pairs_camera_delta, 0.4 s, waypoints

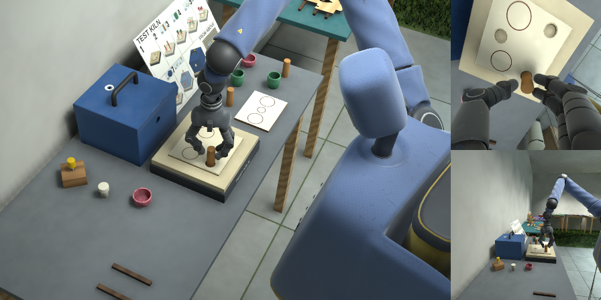R -44 -1 1688, -3 69 72, 100 6 -2, 28, tips 0 -26 176, 15 24 178, -15 24 178. Base. Camera 2164, 5 -68 -73

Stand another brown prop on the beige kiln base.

position x=+0 y=-5 z=-4 rotation rx=+0.4 ry=-0.5 rz=+0.5 grip=+5 thumb thumb_x=+0 thumb_y=-2 thumb_z=+0 index index_x=+0 index_y=+3 index_z=+0 middle middle_x=+0 middle_y=+3 middle_z=+0
